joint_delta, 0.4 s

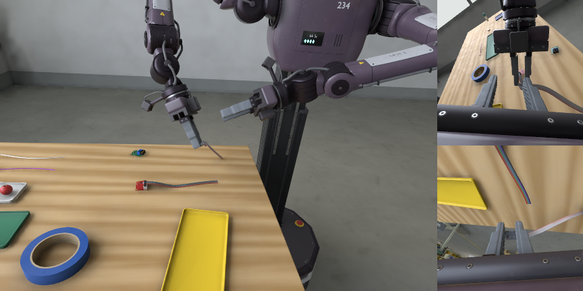R joints 6 116 -48 122 -10 19 31, 384 -358 122, 37 45 -81, -93 16 -34, 16. L joints 84 7 -110 102 0 -17 -131, 376 -288 204, 16 -92 -37, -84 7 -54, 40. Torso joints 794. Camera 1015 -323 468, -87 3 -48, 0 100 7

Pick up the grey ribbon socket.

R525484470479582598431493 L491477501472500503500500
